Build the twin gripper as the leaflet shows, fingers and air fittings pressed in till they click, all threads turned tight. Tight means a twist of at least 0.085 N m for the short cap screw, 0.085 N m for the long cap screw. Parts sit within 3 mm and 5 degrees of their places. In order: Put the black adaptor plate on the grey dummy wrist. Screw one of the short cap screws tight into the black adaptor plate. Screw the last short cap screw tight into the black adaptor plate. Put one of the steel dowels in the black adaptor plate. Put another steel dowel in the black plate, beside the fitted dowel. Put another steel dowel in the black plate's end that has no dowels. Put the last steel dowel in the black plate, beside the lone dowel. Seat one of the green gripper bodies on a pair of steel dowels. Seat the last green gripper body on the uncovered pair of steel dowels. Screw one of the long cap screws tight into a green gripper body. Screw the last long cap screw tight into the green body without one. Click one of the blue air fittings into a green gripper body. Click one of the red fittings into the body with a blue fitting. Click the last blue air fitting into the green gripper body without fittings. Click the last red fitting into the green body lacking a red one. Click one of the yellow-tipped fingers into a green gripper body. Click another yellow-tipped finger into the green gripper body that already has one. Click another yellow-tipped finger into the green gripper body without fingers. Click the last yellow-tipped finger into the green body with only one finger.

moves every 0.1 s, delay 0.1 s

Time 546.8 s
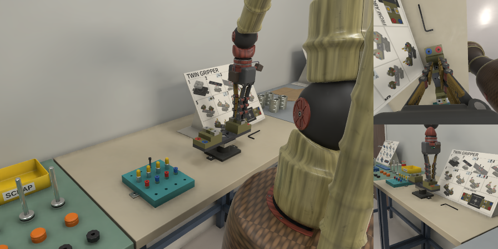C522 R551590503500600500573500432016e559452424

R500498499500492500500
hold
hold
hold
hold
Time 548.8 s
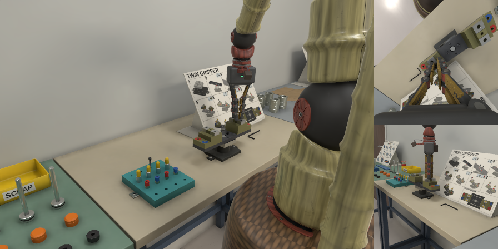C522 R550590500501600499400501508007e559451422

R497499501501560501500
R498499502502560501500
R498499502502560501500
R499499503501561501500
R499499503501561501500
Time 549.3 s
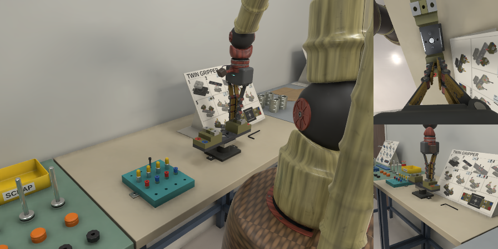C522 R549590501500600500461501592007e558452423

R500499503501560500500
R501499503501560500500
R502499502501560500500
R502499502501560500500
R502499501501557500510
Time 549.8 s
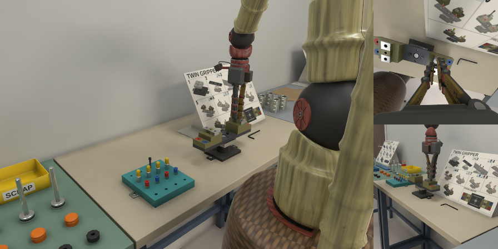C522 R549590503500600499572500569007e558452424

R502498500501540500508
R501498500501521500500
R500498499501508500500
hold
hold
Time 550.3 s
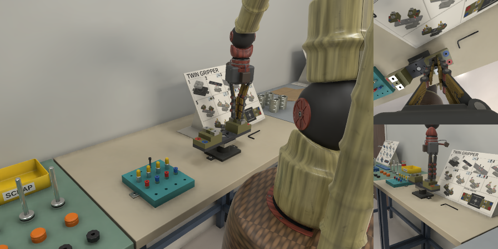C522 R549590503500600500593500536015e559452424

hold
hold
hold
R499498498500481500500
R499498497500460500500
R498498497500448500500
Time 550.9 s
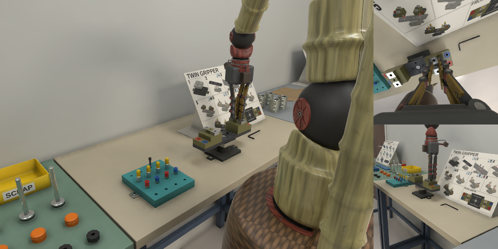C522 R549590503500600500580500560015e559452424

R498498496500444500500
R499498495500441499500
R500498495500440499500
R501498495500441500500
R502498496500441500500
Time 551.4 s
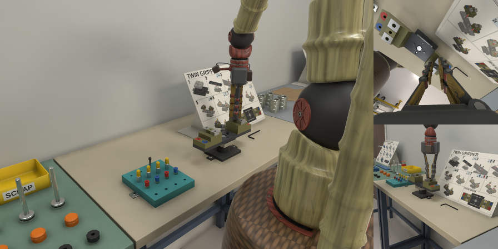C522 R548590501500600500486500599015e558452423

R502498496500441500500
R502498496500440500500
R502499497500440500500
R503499497500441499500
R504499498500441499500
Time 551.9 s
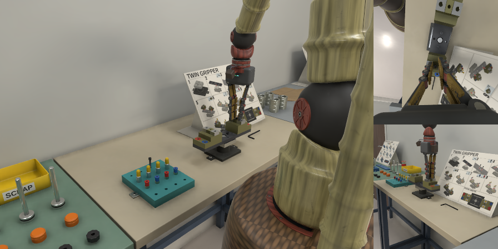C522 R550590500500600500403500523015e559451422

R504498498500441499500
R503498499500440500500
R503498500500440500500
R503498501500441499500
R502498501500441499500
